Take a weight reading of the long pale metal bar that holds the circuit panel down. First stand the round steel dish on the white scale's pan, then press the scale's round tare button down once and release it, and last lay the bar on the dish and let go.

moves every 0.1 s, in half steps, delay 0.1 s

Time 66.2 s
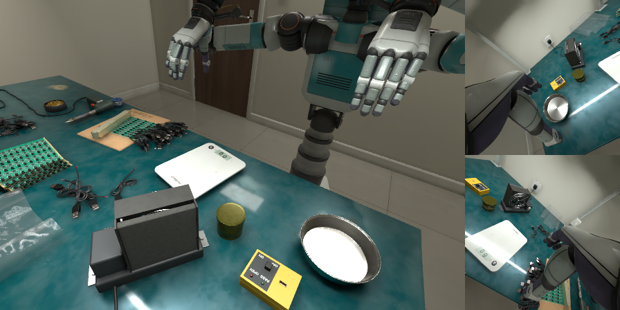C535 R472547417500600500445500417093t515490622i521603619m504605623r487605619l472601598e472539508 L558533349500600500555500583093t515510622i521397619m504395623r487394619l472398598e647509344

hold
R486506504498506499500t500504500i500497501m500496500r500496500l500498501 L506512496497504503500t500496500i500503501m500504500r500504500l500502501
R461518511496514499500t500507500i500494502m500493500r500493500l500495503 L513534487489512507500t500493500i500506502m500507500r500507500l500505503
R438530516494524498500t500510500i500491503m500490500r500490500l500493504 L521556480484518510500t500490500i500509503m500510500r500510500l500507504
R422536521494530498500t500511500i500490503m500489500r500490500l500494503 L524566476481522513500t500489500i500510503m500511500r500511500l500506503
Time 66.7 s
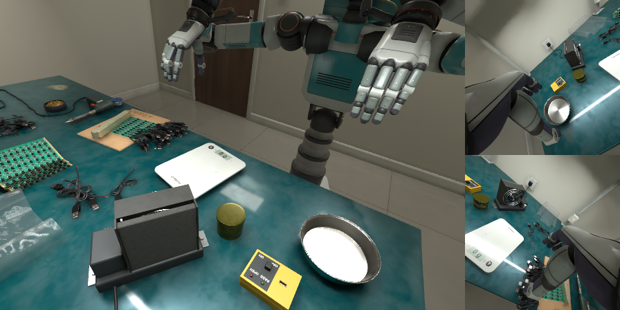C535 R466550418501600498439499421089t515495622i521599620m504600623r488600620l472598600e472538512 L559538347496600495560506580089t515505622i521400620m504400623r488400620l472402600e651512344

R415540523492534498500t500511500i500489502m500489500r500489500l501493503 L528572473481522515500t500489500i500511502m500511500r500511500l501507503
R410544524492534498500t500511500i500489501m500489500r500489500l501492503 L528572473481522515500t500489500i500511501m500511500r500511500l501508503
R409544523492534498500t500510500i500489501m500489500r500489500l501491503 L528572473479524514500t500490500i500511501m500511500r500511500l501509503
R409544523492536498500t500507500i500494500m500495500r500491500l500490503 L526574473479524512500t500493500i500510500m500512500r500511500l500509503
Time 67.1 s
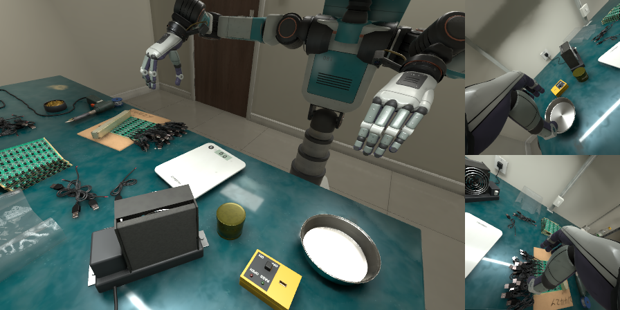C535 R447559423502600493421497439063t515508622i521586623m504587623r488587620l472589604e476528522 L565554340484597482571524566063t515492622i521414623m504413623r488413620l472411604e669524349

R409544523492536498500t500506500i500495500m500495500r500496500l500497501 L523574474481524515500t500494500i500506500m500511500r500510500l500509502
R409546523492536498500t500499500m500499500r500497500l500498501e497534491 L519576475481522515500t500495500m500505500r500505500l500509502
R413544522492536498500t501515497i500488499m500492499l500498500e496542486 L512574476484518510500t500494500i500505500m500503500r500504500l500503501
R418538520492536498500t500497500i500499500m500498500 L503572478492510506500t500501500i500501500l500501500e508518509
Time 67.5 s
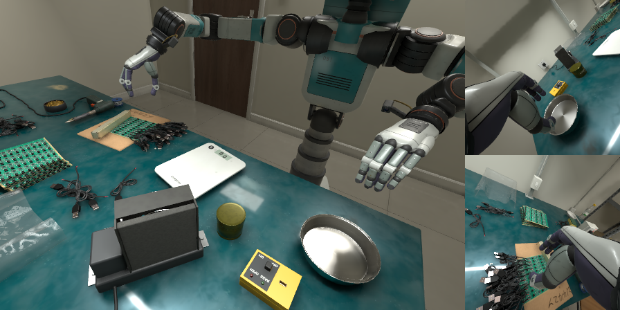C535 R429568427502599487408497460051t515514622i521580623m504581623r488581620l472584606e476529522 L569568334472592472577539550046t515485622i521422623m504424623r488423620l472421607e684531359

R422540519492536498500t500499500 L496564480497504503500t501492498i500508499m500505499l500501500e494516498
R425538518492536498500t499495501l500498501 L490552484t500502500i500501500m500501500
R447526514494526498500 L490536491t500499500i500501500
R478510503t500501500 Lt500497500i500501500m500499500l500501500
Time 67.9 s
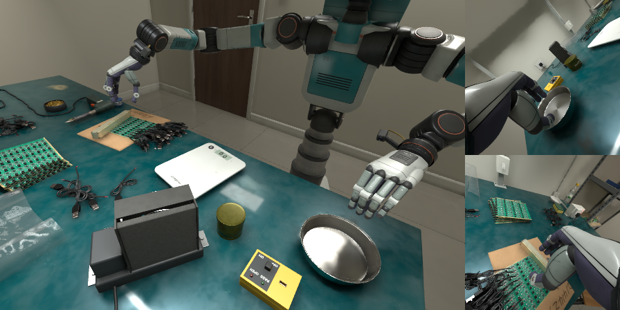C535 R410577432500598480401498489049t515515622i521579623m504579623r488579620l472580607e475541517 L568584330468590470579543544038t516481622i521427623m504427623r488425620l472423607e684535359

Rl500501500 Lt501479495i500510499m500505499
Lt500499500i500500501m500499500
Lt499503501i500497501l500502500
Li500494500
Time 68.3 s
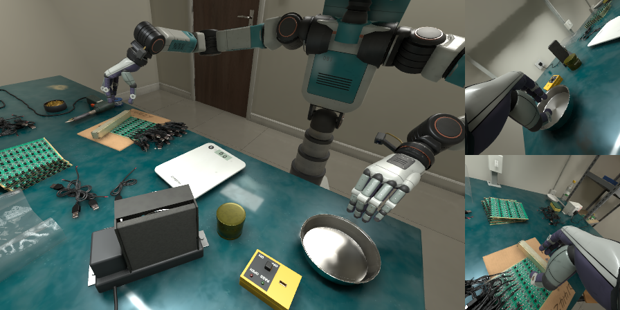C535 R408578432500598480400498491048t515516622i521579623m504579623r488579620l472580607e475543515 L567584329468590470579543544028t516472620i521430623m504428622r488425620l472424607e683536359

hold
L500498500
hold
hold
R495502503500504500500 L502502501t500499500i500499500r500501500l500501501
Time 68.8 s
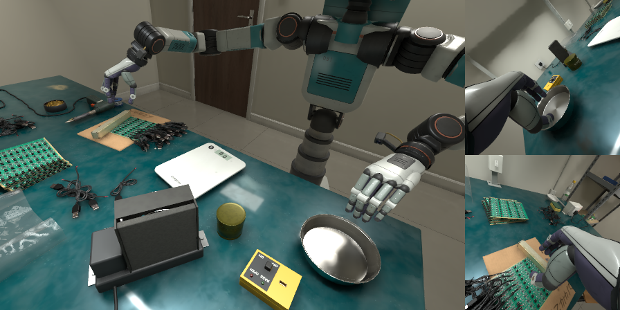C535 R408578432500598480400498491048t515516622i521579623m504579623r488579620l472581607e475543515 L567584329468590470579543544037t515478622i521426623m504426623r488425620l472426607e683536359

R472514510496516499500 L499522502t500495500i500502500m500504500r500505500l500509501
R447526514494526498500 L497546501t500494500i500503500m500505500r500506500
R441530515493528496500 L497556503m500505500r500506500l500504500
R450524511494524498500 L499554502t500495500i500503500m500505500r500506500
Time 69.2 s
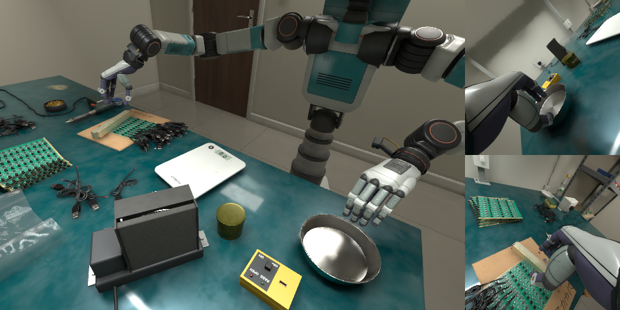C535 R402581434498597478400499502048t515516622i521579623m504579623r488579620l472581607e475547512 L567589330468590470579543544032t515475622i521427623m504429623r488429620l472432608e682539359

R472512508 L499544502t500496500m500505500r500506500l500501500
R492502504500504500500 L499534502t500496500i500503500m500505500r500506500l500505500
L499520502t500495500m500505500r500506500l500506500
Lt500495500i500502500m500505500r500506500l500507500
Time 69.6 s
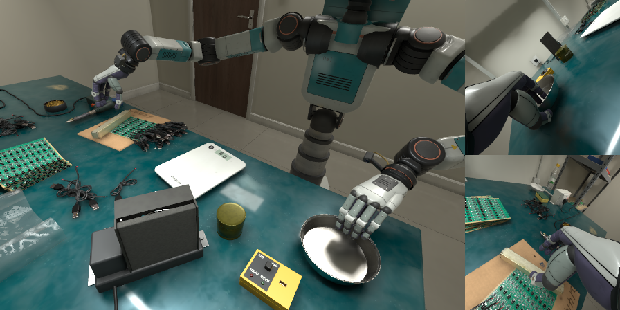C535 R395584435497597476401500513048t515516622i521579623m504579623r488579620l472581607e474550507 L567600330468590470579543544022t515470622i521430623m504435623r488437620l472434608e681544359

R500500500 Lt500495500i500503500m500505500r500506500l500507499
Lt500496500m500505500r500506500l500507499
Lt500496500i500503500m500505500r500506500
Lt500496500i500503500m500505500
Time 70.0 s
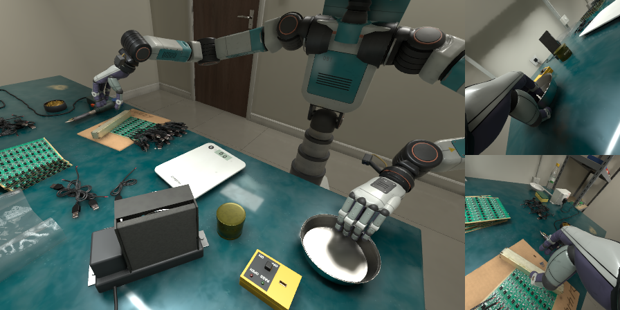C535 R395585435497597476401500513048t515516622i521579623m504579623r488579620l472581607e474551507 L567600330468590470579543545012t515464622i521434623m504441623r488444620l472443607e680545359

Lt500495500i500503500m500505500
Lt500495500i500503500m500505500
Lt500495500i500503500
Lt500500499i500503500
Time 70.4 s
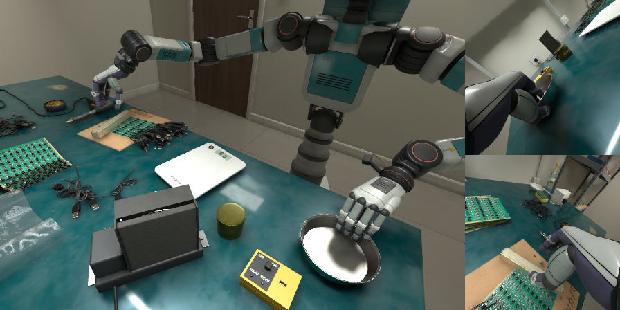C535 R395584435497597476401500513048t515516622i521579623m504579623r488579620l472581607e474551507 L566600330468590470579543545003t515460623i521437623m504447623r488447620l472445607e680545359

Li500504499m500500499
Lt501490496m500503498r500502499l501501500
R502498501 Lt503472487i499512497m500508496r500503498
Lt505466481i499515495m501511495r501504498
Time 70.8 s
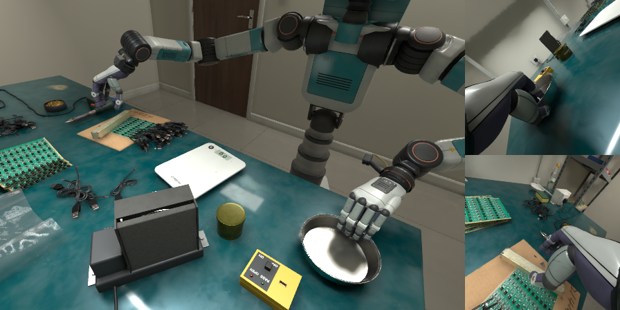C535 R395584435497597476401500513048t515516622i521579623m504579623r488579620l472581607e474551507 L567600330468590470579543545001t516460622i521440622m504447623r488447620l472445607e681545359

R499500502 L499498502t504467480i499517494m501511495r501506497l500502500
R501498504 Lt505465477i499520493m501513494
Lt505463475i499521493m501513493l500503499
L500494500t506461471i500523491m500514492r501506497
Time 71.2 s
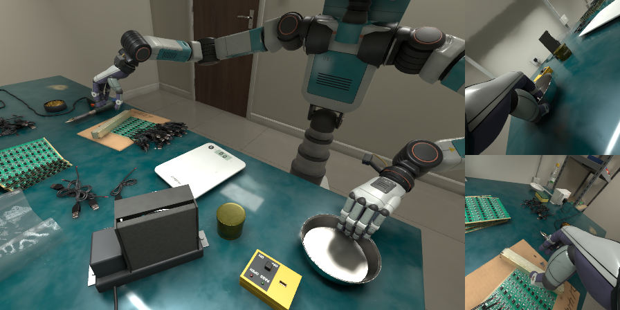C535 R395584435497597476401500513048t515516622i521579623m504579623r488579620l472581607e474550507 L567601330468590470579542544000t517456621i520441622m505448623r488448619l472446607e681545359

L500474500t504461471m498515491r501505498
L499450502
R501498498 L486428510t501462471m500514492r501503499l500496501e497470491
L469418524l500495501
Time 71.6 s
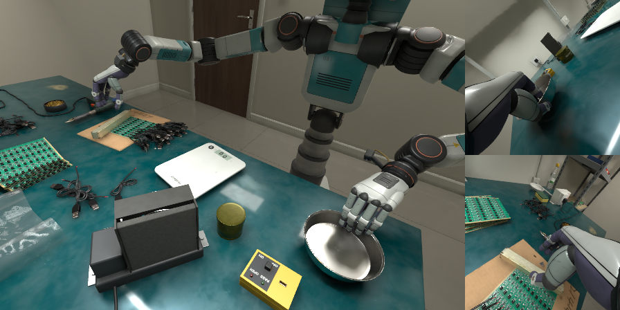C535 R395584435497597476401500513048t515516622i521579623m504579623r488579620l472581607e474550507 L566595330468590471579542545000t521455621i521441622m505449622r488450618l473448606e681542358

R501500504 L445434545
L429462559t499462472
R499500497 L417484563e413528464
R499500496 L415492563499502502500e403530469
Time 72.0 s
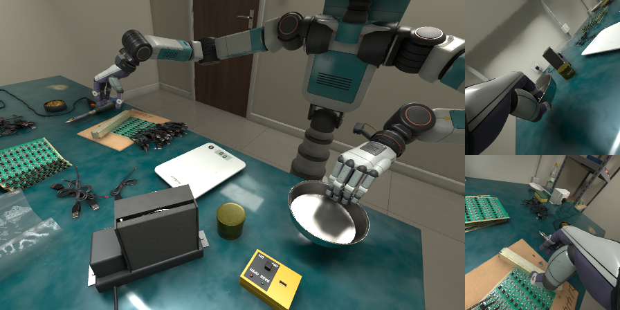C535 R395584436497597476401500513048t515516622i521579623m504579623r488579620l472581607e474550507 L555583339468590471579542545000t521455621i521441622m506449623r488450619l473443607e672541353

L416496565e399534476
L416498565t498462473l500499500e392534482
L415498567497502501500e388532489
L415496569e387528497
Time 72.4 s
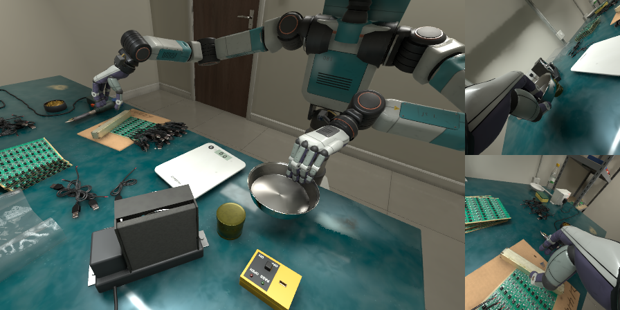C535 R395585435497597476401500513048t515516622i521579623m504579623r488579620l472581607e474551507 L536582353468590472579542544000t521455621i521441622m506449623r488450619l473443607e649548347

L415498567499502502500e387524506
L415496567499502502500t497462473l500499500e388522514
L417496568497502501500e390520523
L417494568497502501500e394514529
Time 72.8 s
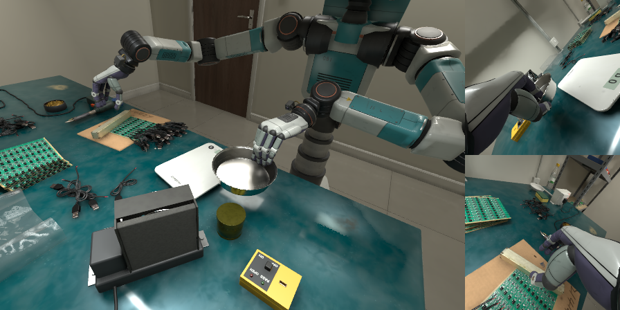C535 R395585435497597476401500513048t515516622i521579623m504579623r488579620l472581607e474551507 L517582368468590472580542543000t520455621i521441622m506449623r488450619l473442607e623554348

R500498500 L418498564499502502500t496462473l500499500e401510533
R499500502 L422500561499502502500e408508538
L432508554e425510539
L446516544497502501500t495462473l500498500e442512536
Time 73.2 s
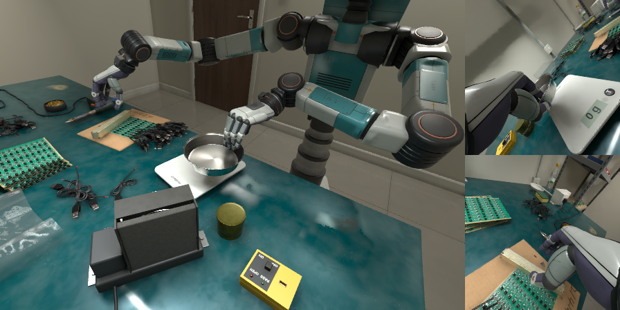C535 R395585435497597476401500513048t515516622i521579623m504579623r488579620l472581607e474550507 L499582382467590472580542542000t520455621i521441622m506449623r488450619l473441607e601556356

L466528529e468516528
L482534515e488518517
L496522507
R501498498 Lt494462473i499521492r500504498l499499500
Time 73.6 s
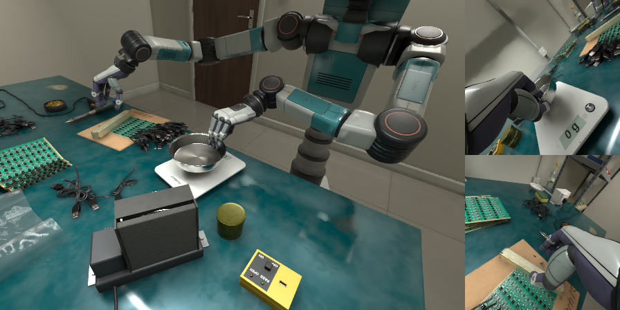C535 R395585435497597476401500513048t515516622i521579623m504579623r488579620l472581607e474550507 L490589389467590472581542541000t520455621i521441622m506449623r488450619l473439607e592560362

hold
Li500523491l500498500
Lt496463474i503526490r500502499
hold
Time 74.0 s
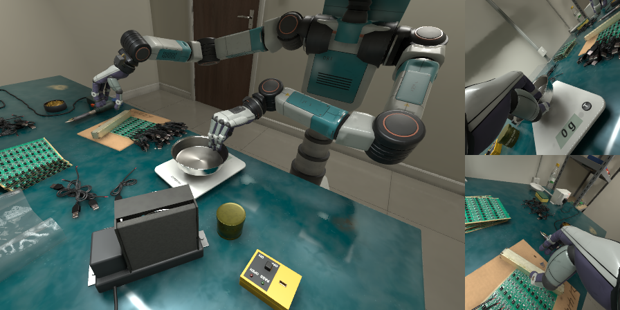C535 R395585435497597476401500513048t515516622i521579623m504579623r488579620l472581607e474550507 L490590389467590472581543541000t518455621i517441622m505449623r488451618l473438607e592560362

L497504501t495462472i500522491
L492518504i499519492r501506498
L491526503
R500498500 L496526501i500522491m500515491
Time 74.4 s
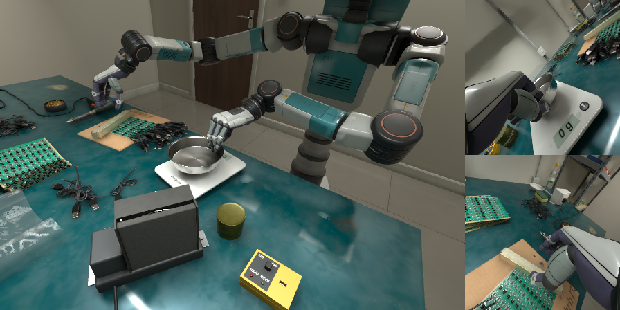C535 R395585436497597476401500513048t515516622i521579623m504579623r488579620l472581607e474550507 L489591390467590472581543541000t518456622i520442622m506449623r487448619l473437607e592561363

R503498499 L501518498t496463473i502525490
hold
Li499522491
R499500502 Lt496461472i499520492
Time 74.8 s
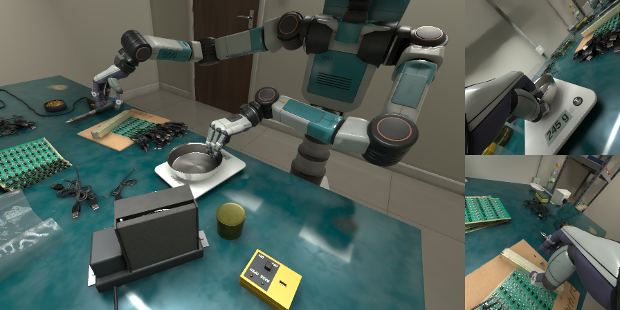C535 R395584435497597476401500513048t515516622i521579623m504579623r488579620l472581607e474551507 L489596389467590472580543541000t518456622i521442622m504449623r488449619l473437607e592564364

hold
R501498504 L501500503500500500500t497479489i500510497m501508496r501503499
Lt502501500i504501500m501500500r500499500
Li504500500m500499500l500499500
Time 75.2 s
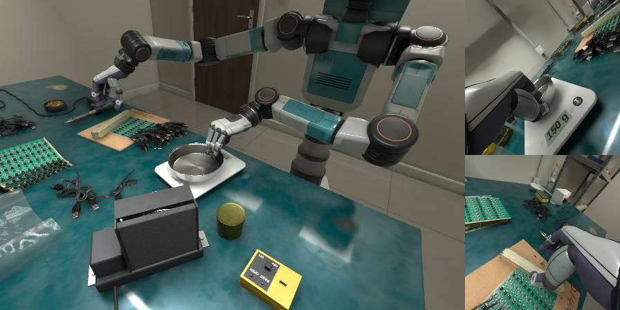C535 R395585435497597476401500513048t515516622i521579623m504579623r488579620l472581607e474550507 L488596389467590472581542541000t516456621i517441622m503449623r488449619l473437607e592564364

Lt500501500r500498500
Lt499501500i501500500m500499500l500498500
R500498500 Lt499501500r500498500l500498500
Lt499506500i501497501m500495500r500495500l500495500
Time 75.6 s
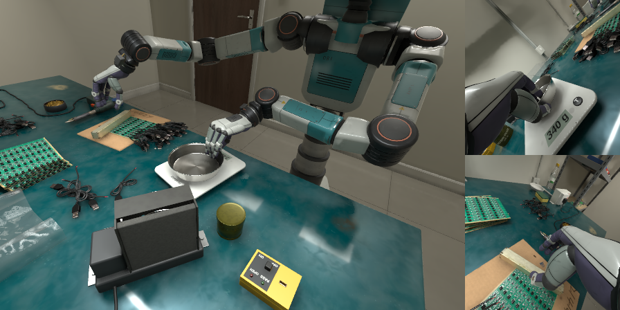C535 R395584435497597476401500513048t515516622i521579623m504579623r488579620l472581607e474550507 L489596389467590472580543541000t519458622i520439622m503447623r488447619l473436607e592564364

Lt498511500i501493501m500491500r500489500l500491500
L500498500t497514500i501488501m500488500r500492500l500490500
Lt498510500i500491500m500490500r500491500
R500500500 L500498500t498505500i500496500r500494500l500497500
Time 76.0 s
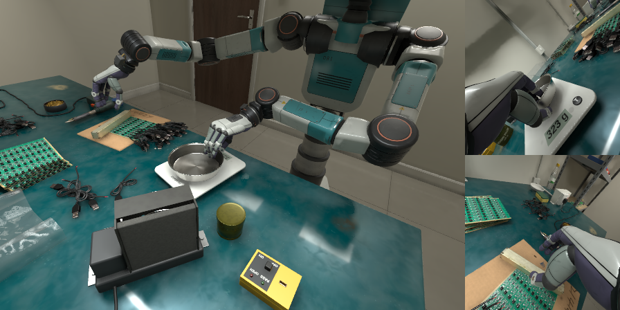C535 R395584435497597476401500513048t515516622i521579623m504579623r488579620l472581607e474550507 L489596389467590472580543541017t517467622i521432623m504439623r488439619l473427607e593564365

R499500502 Lt499501500i499501499l500499500
Li500503500
L500500500i500503500
L500488500i500503500l500501500
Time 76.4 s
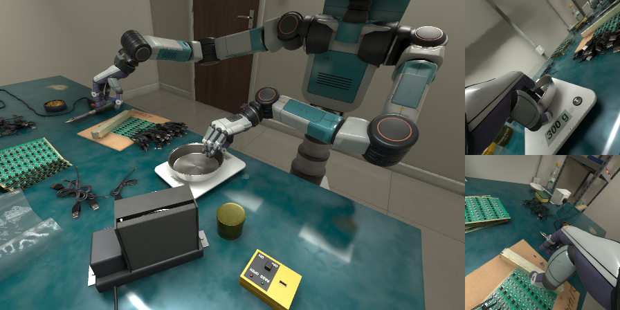C535 R395585435497597476401500513048t515516622i521579623m504579623r488579620l472581607e474550507 L489596390467590472581543541026t515472622i521429623m504433623r488433619l473424607e592564364

L500464500i500503500l500502500e494480492
L500444506503500499500l500503500e489472490
L500438519505498497500e478472497
L499450535508492496500l500502500e467482512
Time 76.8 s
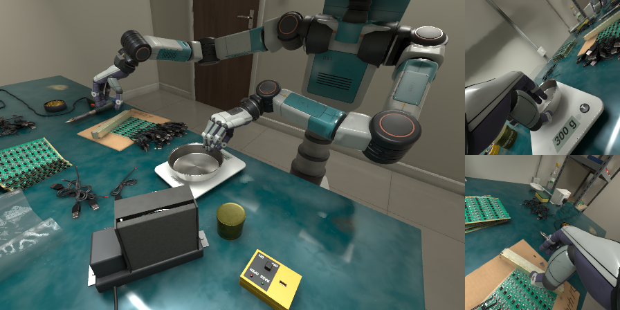C535 R395584435497597476401500513048t515516622i521579623m504579623r488579620l472581607e474550507 L488589390467590472581542541024t515472622i521432623m504433623r488433619l473426607e591560363

L498474552514488494500l500502500e459498529
L498492558517488493500l500503500e458500533
L498500552515488492500e460486527
L499498535511492493500e472482516
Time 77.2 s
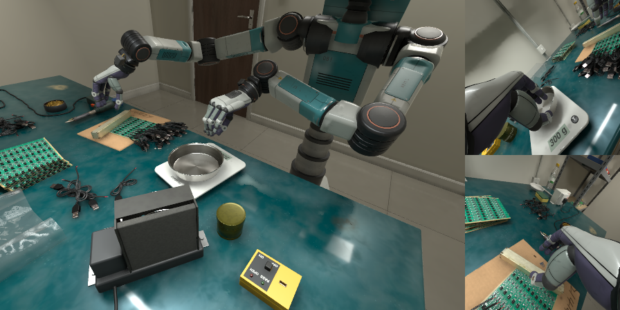C535 R395585435497597476401500513048t515516622i521579623m504579623r488579620l472581607e474551507 L488583400473594479579534551024t515472622i521433623m504433623r488433619l473429607e583558368

L501498517505496497500e487490506
R502498501
L500500500
L501500498
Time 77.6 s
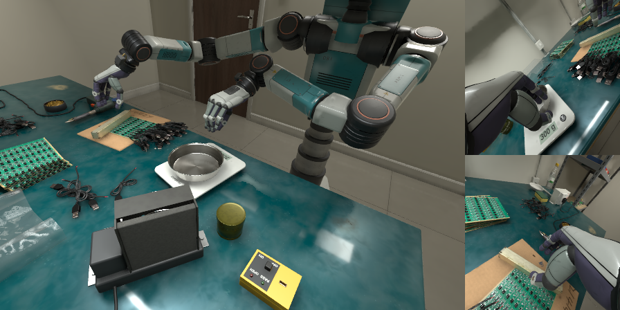C535 R395584436497597476401500513048t515516622i521579623m504579623r488579620l472581607e474550507 L488583406476595483578530556024t515472622i521433623m504433623r488433619l473430607e579556370

hold
Lt504498500i500497500
Lt527485498i501476499m500488503r499494501l499500500
Lt546467486i503449488m500465502r498475501l496491499
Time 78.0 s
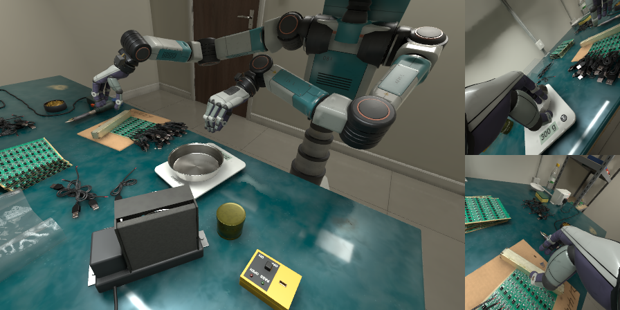C535 R395584435497597476401500513048t515516622i521579623m504579623r488579620l472581607e474551507 L488583405476595483577530556024t516472622i521432623m504433623r488433619l473430607e579556370

Lt547450471i505439476m500438489r496450492l491472493
Lt523443459i504452473m501432473r496441481l489457481
Lt495450461r497455478l492463479
Lt487471478r499477484l496478483
